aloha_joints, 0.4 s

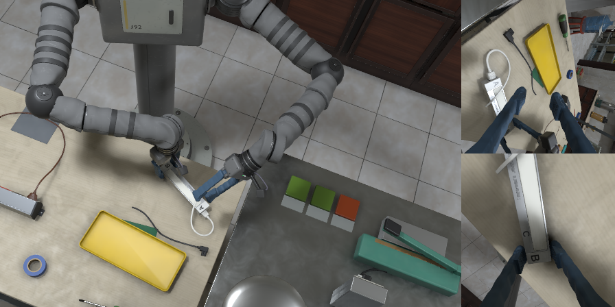R joints 84 10 -99 95 -125 96 -164, 456 50 23, 0 0 -100, 65 -76 -1, 43. L joints 67 55 -67 100 -96 61 -140, 605 159 161, 32 -68 -66, 21 -62 75, 44. Camera 1178 53 1616, -44 11 -89, 4 99 11
[1.173, 0.967, -1.164, 1.752, -1.671, 1.063, -2.450, 0.35, 1.474, 0.178, -1.736, 1.662, -2.184, 1.671, -2.855, 0.35]

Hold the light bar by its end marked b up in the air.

[1.173, 0.968, -1.164, 1.752, -1.672, 1.063, -2.450, 0.35, 1.474, 0.181, -1.736, 1.666, -2.185, 1.671, -2.854, 0.24]
